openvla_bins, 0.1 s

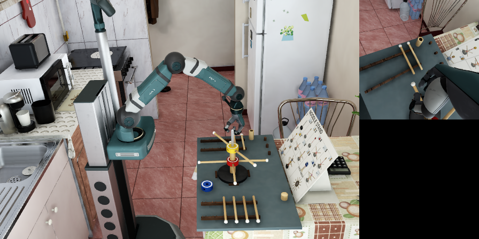R 261 76 1909, -51 82 26, 80 35 48, 9, tips 17 30 106, 18 64 107, 6 44 74. Base. Camera 1192, -8 -87 -50

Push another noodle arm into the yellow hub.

139 129 145 129 137 132 18 128 131 127 128 126 126 128 128 126 128 128 128
